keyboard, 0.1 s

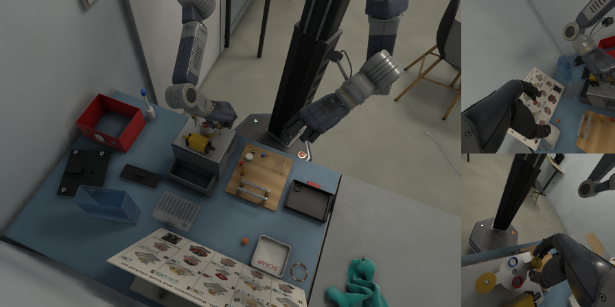R -5 845 576, 1 100 0, 94 -1 35, 29, tips 15 25 124, 24 69 125, 7 69 125, -10 40 66, -22 39 59. L 197 655 416, -23 97 -12, 85 26 45, 64, tips 15 -7 125, 24 -86 126, 7 -86 126, -10 -41 66, -21 -39 59. Base. Camera 1068, 3 88 48, 100 -4 0

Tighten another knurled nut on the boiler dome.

R> x5 thumb 1 4 0 index 0 -5 0 middle 0 -5 0
